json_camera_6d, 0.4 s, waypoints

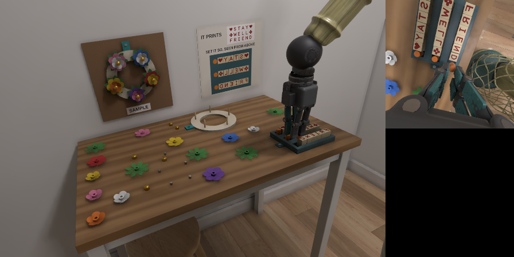R 314 4 744, 9 88 46, 39 40 -83, 14. Base. Camera 1235, -9 -88 -46
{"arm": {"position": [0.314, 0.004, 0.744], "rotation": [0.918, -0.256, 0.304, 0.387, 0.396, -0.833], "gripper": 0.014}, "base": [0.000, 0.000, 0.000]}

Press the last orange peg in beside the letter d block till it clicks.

{"arm": {"position": [0.314, 0.007, 0.746], "rotation": [0.918, -0.256, 0.304, 0.387, 0.397, -0.832], "gripper": 0.000}, "base": [0.000, 0.000, 0.000]}
